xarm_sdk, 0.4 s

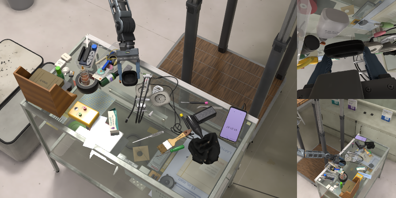R 178 632 42, -47 61 -64, -79 -61 0, 68. Camera -490 1466 1495, 31 -45 -84, -84 -54 -2
arm.set_servo_cartesian([178.0, 632.3, 42.4, -179.9, 50.2, -52.1])
arm.set_gripper_position(611)

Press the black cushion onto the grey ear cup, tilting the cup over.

arm.set_servo_cartesian([178.3, 632.6, 64.5, -180.1, 50.2, -52.1])
arm.set_gripper_position(523)
